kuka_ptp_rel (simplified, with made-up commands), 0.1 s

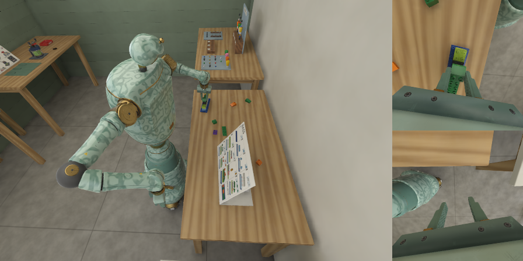R joints 37 95 -62 126 -126 74 166, 283 -432 178, 0 -1 -100, 48 -88 1, 50. L joints -40 50 28 122 87 -103 -42, 224 470 114, 1 -1 -100, -99 -12 -1, 31. Torso joints 393. Base. Camera 582 -706 1087, -24 62 -74, 95 32 -3

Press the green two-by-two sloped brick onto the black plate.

L: PTP_REL {A1 0.58, A2 -0.33, A3 -0.95, A4 -0.70, A5 -0.92, A6 0.59, A7 -0.05}
L: GRIP(20.7)
